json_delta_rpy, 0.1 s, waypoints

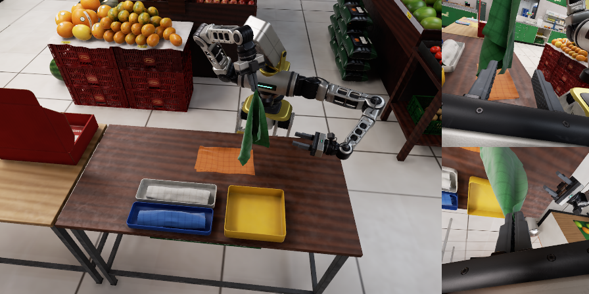R 385 7 461, 18 34 -92, -73 68 10, 2. L 362 215 221, -1 -100 2, -100 1 0, 52. Base. Camera 1373 213 1159, -65 -23 -72, -34 94 0

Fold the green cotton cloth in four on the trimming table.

{"right": {"position": {"x": -8.2, "y": 0.5, "z": 3.6}, "rotation": {"roll": 0.0, "pitch": -0.8, "yaw": 5.8}, "grip": 0.00}, "left": {"position": {"x": 0.9, "y": 5.3, "z": -8.4}, "rotation": {"roll": 0.4, "pitch": -0.4, "yaw": -3.8}}}
